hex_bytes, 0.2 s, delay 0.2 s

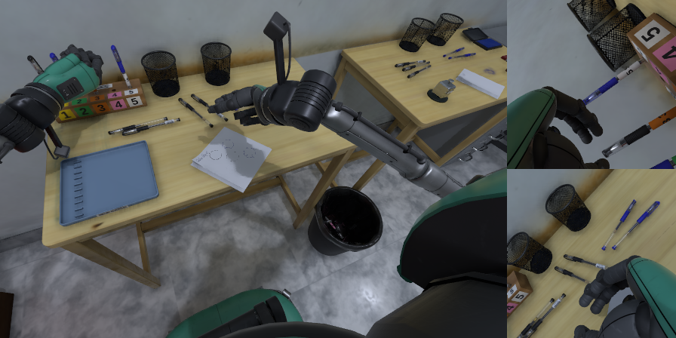R -47 326 369, -87 47 12, 35 43 84, 19, tips 15 30 124, 24 64 125, 6 64 126, -10 40 66, -21 39 59. L -374 322 486, -48 1 88, -88 1 -48, 24, tips 15 -27 125, 24 -66 125, 7 -66 125, -10 -40 65, -22 -39 58. Base. Head -24 46. Camera 1226, 6 83 56, 100 -8 0

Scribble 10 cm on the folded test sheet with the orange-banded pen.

800800800800800800CC780080080080080080080080080080080080080080080077E83361678A8A66B0C07800800800800800800800800800800800800800800800800800800800800
